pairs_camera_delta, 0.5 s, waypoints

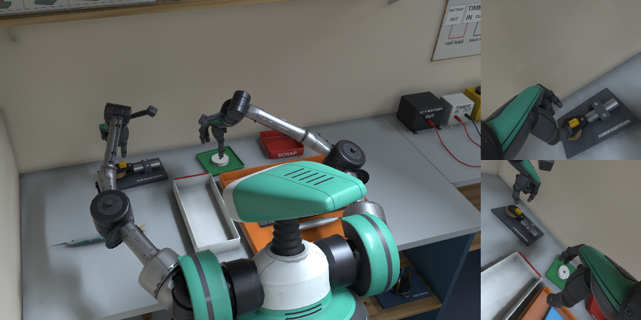R -83 -43 1632, -4 80 60, -57 -51 64, 72, tips 15 3 124, 24 90 126, 6 91 125, -10 40 66, -22 39 60. L -373 -37 1681, -3 80 61, 39 57 -73, 27, tips 14 -17 124, 15 -75 125, 6 -44 74, -10 -40 66, -21 -39 60. Base. Camera 1113, 3 -80 -60

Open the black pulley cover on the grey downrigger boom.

R: position x=+81 y=-1 z=+7 rotation rx=-0.3 ry=+4.7 rz=+3.4 grip=-1 thumb thumb_x=+0 thumb_y=+0 thumb_z=+0 index index_x=+0 index_y=+0 index_z=+0 middle middle_x=+0 middle_y=+0 middle_z=+0 ring ring_x=+0 ring_y=+1 ring_z=+0 little little_x=+0 little_y=+0 little_z=+0 | L: position x=+85 y=-18 z=+30 rotation rx=-0.1 ry=+4.8 rz=+3.0 grip=-1 thumb thumb_x=+0 thumb_y=+0 thumb_z=+0 index index_x=+0 index_y=+0 index_z=+0 middle middle_x=+0 middle_y=+0 middle_z=+0 ring ring_x=+0 ring_y=+0 ring_z=+0 little little_x=+0 little_y=+0 little_z=+0 | base forward=+16 left=+18 turn_left=+5.1
